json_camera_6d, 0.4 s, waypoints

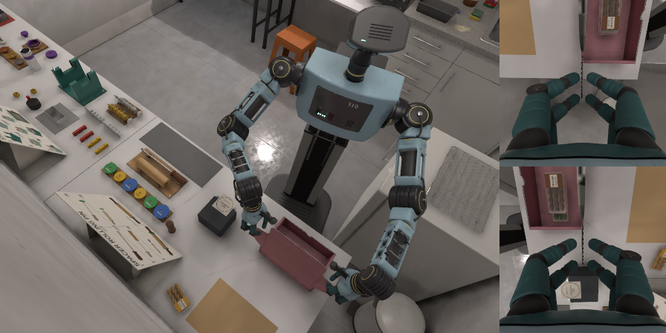R 25 211 1093, 12 65 75, -61 64 -46, 15, tips 19 -16 131, 19 16 130, -19 15 130, -19 -15 130. L 275 385 1003, -26 38 89, 61 -64 46, 9, tips 19 13 130, 19 -12 129, -19 -12 129, -19 12 129. Base. Camera 1253, 7 -54 -84
{"right": {"position": [0.025, 0.211, 1.093], "rotation": [0.782, 0.402, -0.477, -0.611, 0.643, -0.461], "gripper": 0.015, "thumb": [0.019, -0.016, 0.131], "index": [0.019, 0.016, 0.130], "middle": [-0.019, 0.015, 0.130], "ring": [-0.019, -0.015, 0.130]}, "left": {"position": [0.275, 0.385, 1.003], "rotation": [-0.748, -0.661, 0.068, 0.612, -0.645, 0.458], "gripper": 0.009, "thumb": [0.019, 0.013, 0.130], "index": [0.019, -0.012, 0.129], "middle": [-0.019, -0.012, 0.129], "ring": [-0.019, 0.012, 0.129]}, "base": [0.000, 0.000, 0.000]}

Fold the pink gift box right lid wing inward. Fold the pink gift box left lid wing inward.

{"right": {"position": [0.029, 0.224, 1.110], "rotation": [0.782, 0.402, -0.477, -0.612, 0.642, -0.462], "gripper": 0.017, "thumb": [0.019, -0.017, 0.131], "index": [0.019, 0.017, 0.131], "middle": [-0.019, 0.017, 0.132], "ring": [-0.019, -0.018, 0.131]}, "left": {"position": [0.270, 0.392, 1.022], "rotation": [-0.747, -0.661, 0.067, 0.611, -0.644, 0.460], "gripper": 0.017, "thumb": [0.019, 0.017, 0.131], "index": [0.019, -0.017, 0.132], "middle": [-0.019, -0.017, 0.132], "ring": [-0.019, 0.017, 0.132]}, "base": [0.000, 0.000, 0.000]}
